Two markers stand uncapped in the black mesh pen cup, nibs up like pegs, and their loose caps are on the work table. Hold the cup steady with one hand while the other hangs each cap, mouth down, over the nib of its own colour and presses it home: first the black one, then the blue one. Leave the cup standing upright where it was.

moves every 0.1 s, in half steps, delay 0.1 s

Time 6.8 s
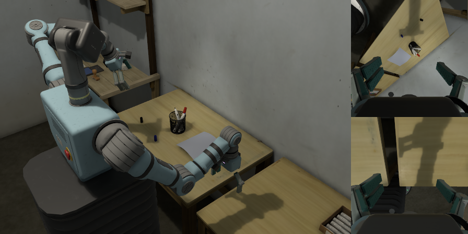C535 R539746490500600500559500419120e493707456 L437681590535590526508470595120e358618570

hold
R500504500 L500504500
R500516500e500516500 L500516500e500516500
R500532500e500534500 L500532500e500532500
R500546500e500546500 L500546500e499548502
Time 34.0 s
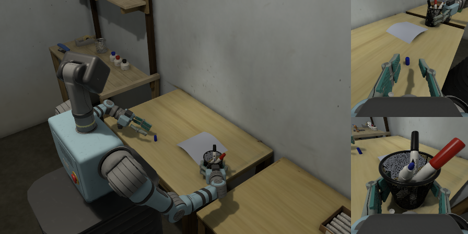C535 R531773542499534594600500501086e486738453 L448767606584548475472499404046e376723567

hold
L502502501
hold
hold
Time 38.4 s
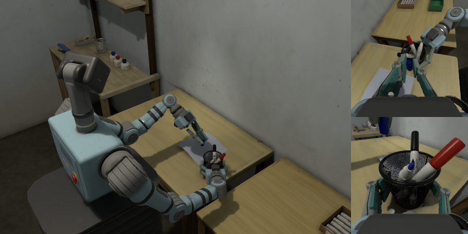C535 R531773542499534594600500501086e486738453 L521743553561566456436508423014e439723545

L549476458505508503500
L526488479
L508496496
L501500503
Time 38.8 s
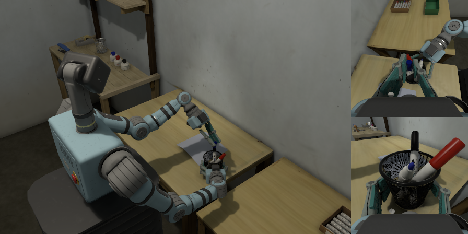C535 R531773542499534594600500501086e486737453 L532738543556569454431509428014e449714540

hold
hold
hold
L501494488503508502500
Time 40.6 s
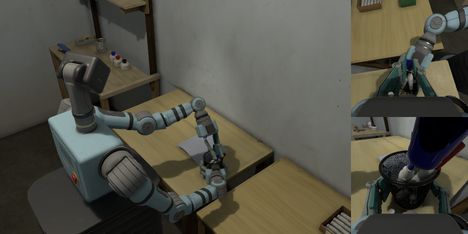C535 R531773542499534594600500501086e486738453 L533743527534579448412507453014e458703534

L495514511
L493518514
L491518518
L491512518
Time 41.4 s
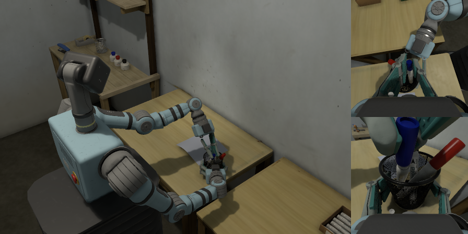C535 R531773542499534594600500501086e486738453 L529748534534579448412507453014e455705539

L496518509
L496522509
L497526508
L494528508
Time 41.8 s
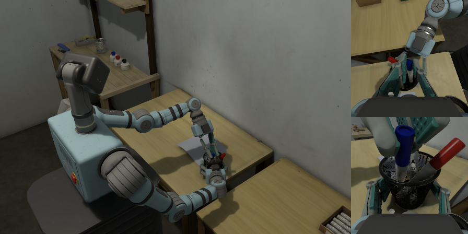C535 R531773542500534594600500501086e486737453 L529748535535577447412507453014e455704540

R503502499
L496526509
L498520506
L499510502
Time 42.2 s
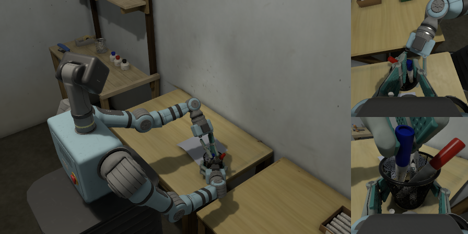C535 R531773542500534594600500501086e486737453 L529748535535577447412507453014e455704540

L502496497
L504484491
R500502500 L506480492
L503490495
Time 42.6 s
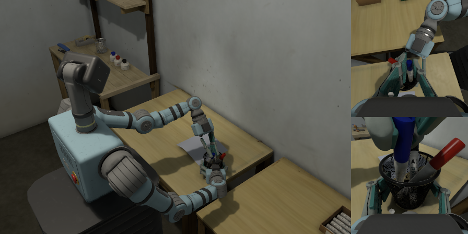C535 R531773542499534594600500501086e486738453 L529746534534579448412506452014e456704539

L501496498
L500498500
hold
hold
L499506502
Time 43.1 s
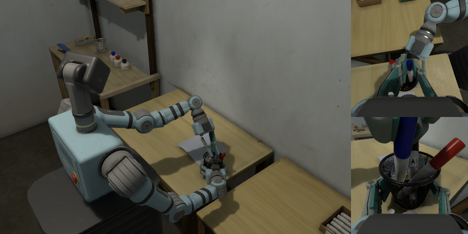C535 R531773542499534594600500501086e486738453 L530745534534579448412506453014e456704539

L498510503
L498512506
R500502500500500500528 L498514506500500500515
hold
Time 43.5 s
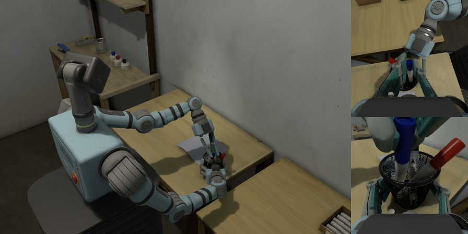C535 R531773542499534594600500501086e486738453 L529747535534578448412506453014e456704539

hold
hold
hold
hold
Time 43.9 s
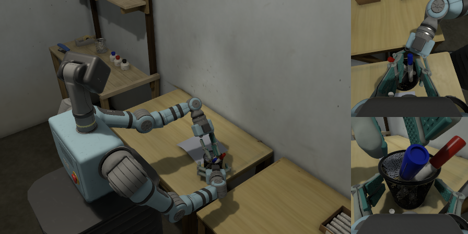C535 R531773542499534594600500501114e486737453 L529748535534578448412506453029e456704539

R501500496 L500498500
R501498481 L500486500
R501494460 L496472502
R501488431 L490460515497494498500
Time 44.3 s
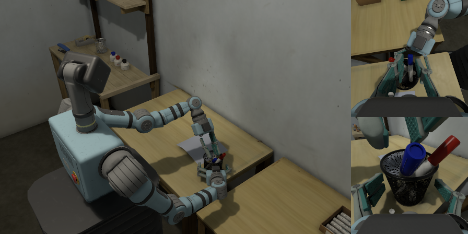C535 R531773539499534594600500501114e485738451 L529746535534578448412506453029e456704539

R500482406 L486454532493488496540
R499476401502500501500 L478464558490480493540
R498472405 L469480578484472492540
R498478431 L465508570482470491540
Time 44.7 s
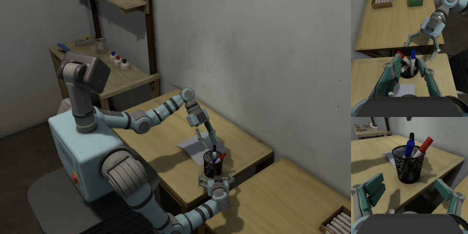C535 R532768517500535594600500500114e481744430 L525737547545573449421506439059e449710546

R497486457 L462536549483468489540
R498492482 L462566525485468490540
L461588505484470492522
R501500498 L461590498484474492500
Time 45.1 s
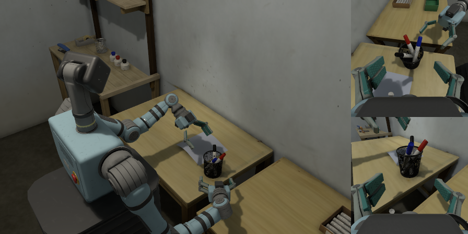C535 R531766511500534594600500500114e481744424 L516750554562563453438503422120e434727545

L465580498487476491500
L478550497492484494500
L489522498
L497510501499498502500
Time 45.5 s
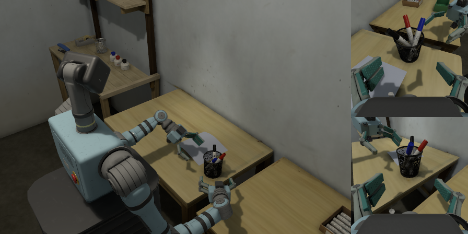C535 R531766511499534594600500500114e482744424 L511761553570557457448501415120e424736541

hold
L500500500500500500500
hold
hold
L514508490
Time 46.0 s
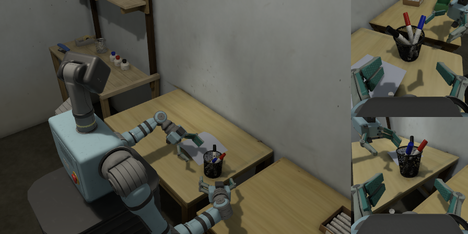C535 R531766511500534594600500500114e482744424 L511762553570557458448500415120e423736541

L533518479
L553528468
L567536458
L565530460
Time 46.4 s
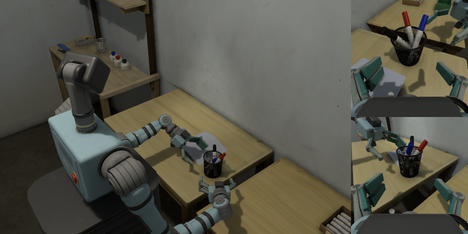C535 R531766511500534594600500500114e481744424 L520767548570557457448500415120e432733537

L557522466
L540512476
L523506487
L512502493
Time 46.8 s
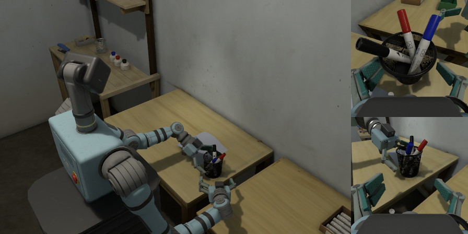C535 R531766511500534594600500500114e481744424 L531772541570557457448500415120e440727536

hold
hold
hold
hold
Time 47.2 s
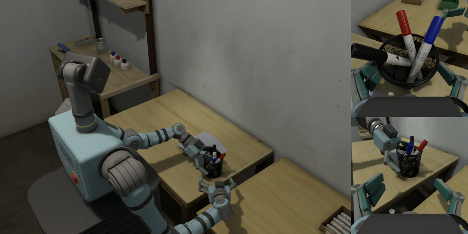C535 R531766511500534594600500500114e481744424 L532772540570557457448500415120e440727536

L500500500500500500460
L500500500500500500460
L500500500500500500460
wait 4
L498498499500500500469
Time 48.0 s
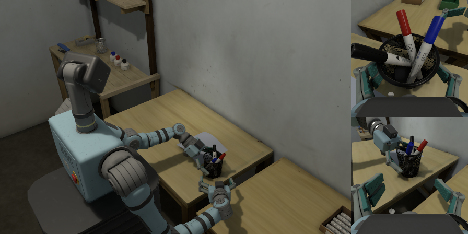C535 R531766511500534594600500500114e482744424 L532772540570557457448500415101e440727536

hold
L500500500
hold
hold
L500484500
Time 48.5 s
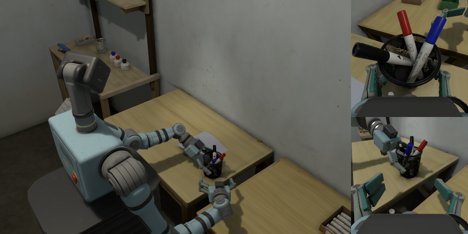C535 R531766511500534594600500500114e482744424 L532772540570557457448500415087e440727535

L498466503500498500500
L492452516500494500500
L485444533500488500500
L473456559498478499500
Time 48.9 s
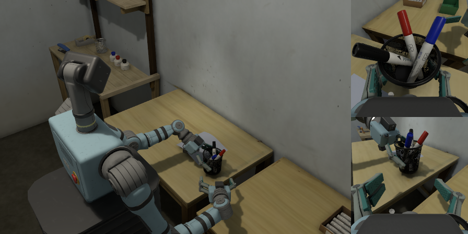C535 R532766511499534594600500500114e482744424 L531765542571558460450501413087e438729534

L463470581498468499500
L458480592498464499500
L457486596501462498500
L456494598501460498500
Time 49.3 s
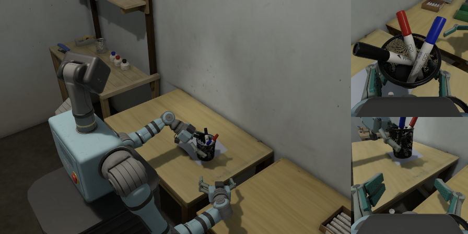C535 R531766511499534594600500501114e482744424 L522758561579558479474500403087e427735539

L456500595500462500500
L454504597500462500500
L456506598502460501500
L454508597502460501500
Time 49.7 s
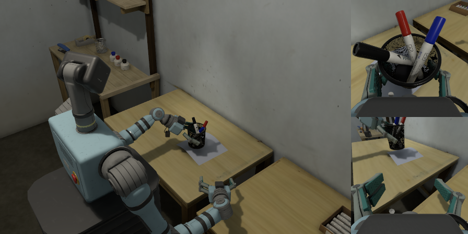C535 R531766511499534594600500501114e482744424 L513757580582557499499499400087e420736544

L453508599503460499500
L454508597503460499500
L453508596500460500500
L453508596500460500500
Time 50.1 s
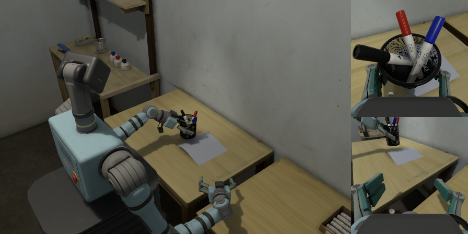C535 R531766511499534594600500500114e482744424 L503759601579558523528500404087e413736550

L453508596502460501500
L459506583502464501500
L466502569502470501500
L480502537502482501500
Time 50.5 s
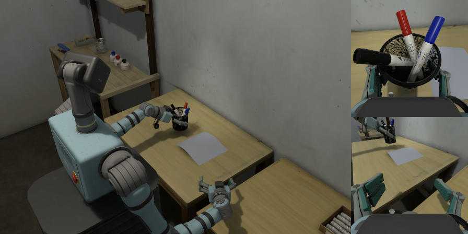C535 R531766511500534594600500500114e481744424 L493761623568558545555499417087e410733556

L492500512
hold
L500498500
hold
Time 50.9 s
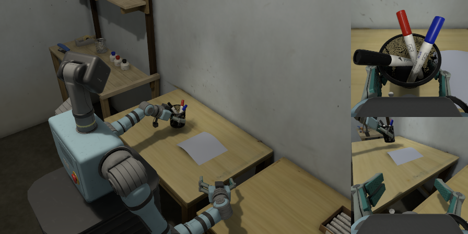C535 R531766511500534594600500500114e482744424 L491761626566558548559500420087e410732556

hold
L500512500
L500528500
L500540500
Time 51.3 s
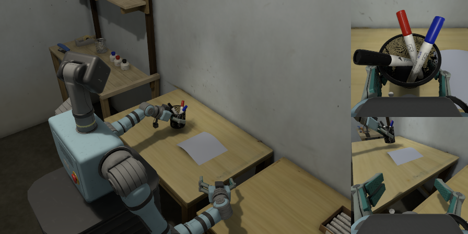C535 R531766511500534594600500500114e482744424 L491765626566558548559500419087e411733555

L498544499
L498532499
L498518499
hold
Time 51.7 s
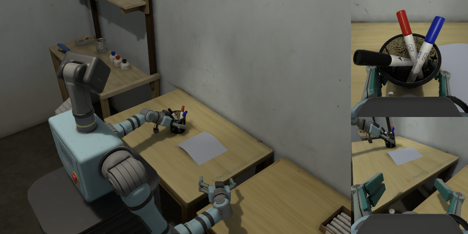C535 R531766511500534594600500500114e482744424 L491772626566558548559500419087e412733555

hold
hold
hold
L500500500500500500525
hold
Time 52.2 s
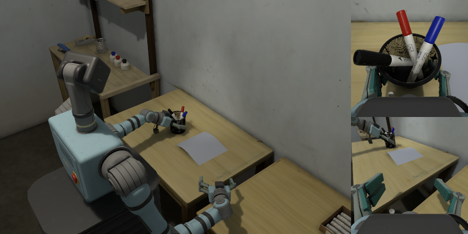C535 R531766511500534594600500500114e482744424 L491772626566557549559500419087e412733555

hold
hold
L500500500
hold
L493498493
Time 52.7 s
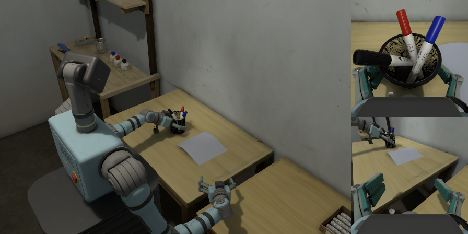C535 R531766511500534594600500500114e482744424 L491772626566558549559500419112e412733555

L478492483
L456484468
L435472454
L426460446
